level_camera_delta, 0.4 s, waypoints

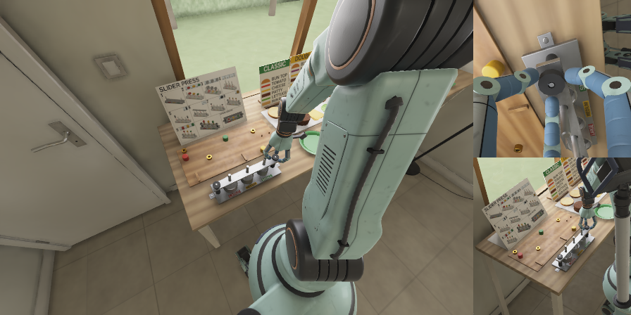R 174 572 412, 0 100 0, -34 0 -94, 36, tips 0 -26 147, 22 12 146, -23 13 146. Base. Head -30 55. Camera 670, 0 82 58, 100 0 0

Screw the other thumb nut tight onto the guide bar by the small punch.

R500503500500499500494t500505500i496498500m504498500 B500500500
